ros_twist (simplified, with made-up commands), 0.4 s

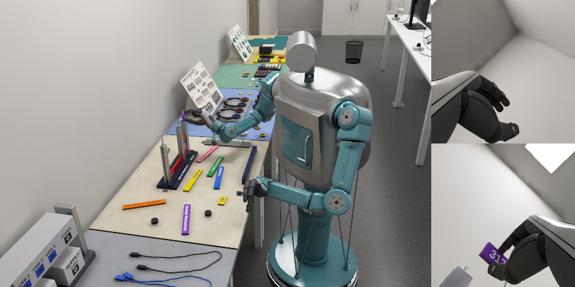R 421 -474 255, 75 -66 0, 3 3 100, 12, tips 16 28 125, 15 64 125, 7 45 62. L 542 236 221, 70 70 -17, -13 -12 -98, 32, tips 14 -23 125, 21 -70 125, 4 -70 125. Base. Camera 1105 1110 1005, -41 -78 -47, -87 49 -6

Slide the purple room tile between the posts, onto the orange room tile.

right_twist: {linear: {x: 0.029, y: -0.055, z: -0.032}, angular: {x: 0.04, y: -0.06, z: -0.07}}
right_gripper: {position: 0.000}
right_thumb: {thumb_x: 0.000, thumb_y: 0.000, thumb_z: 0.000}
right_index: {index_x: 0.000, index_y: 0.000, index_z: 0.000}
right_middle: {middle_x: 0.000, middle_y: 0.000, middle_z: 0.000}
left_twist: {linear: {x: 0.000, y: 0.000, z: 0.000}, angular: {x: 0.00, y: 0.00, z: 0.00}}
left_gripper: {position: 0.032}
left_thumb: {thumb_x: 0.000, thumb_y: 0.000, thumb_z: 0.000}
left_index: {index_x: 0.000, index_y: 0.000, index_z: 0.000}
left_middle: {middle_x: 0.000, middle_y: 0.000, middle_z: 0.000}
cmd_vel: {linear: {x: 0.000, y: 0.000}, angular: {z: 0.000}}
